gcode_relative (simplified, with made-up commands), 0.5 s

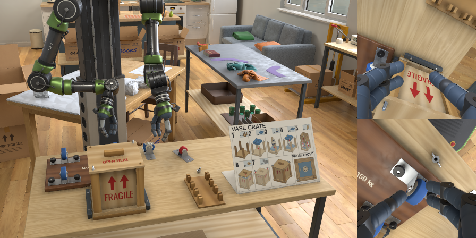R 230 -127 131, 17 1 -99, -46 89 -6, 27, tips 0 -22 145, 12 21 147, -12 21 146. L 605 -61 256, -2 -11 -99, 100 -3 -2, 35, tips 0 26 146, 12 -26 147, -12 -26 146. Base. Camera 1796 -828 952, -74 54 -40, 58 82 2

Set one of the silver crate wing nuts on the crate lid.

T1 G91 G1 X-22.5 Y24.3 Z-53.4 A-0.7 B6.2 C-0.1 S26.7
T2 G91 G1 X2.4 Y95.5 Z-78.0 A2.8 B-0.5 C12.9 S34.7
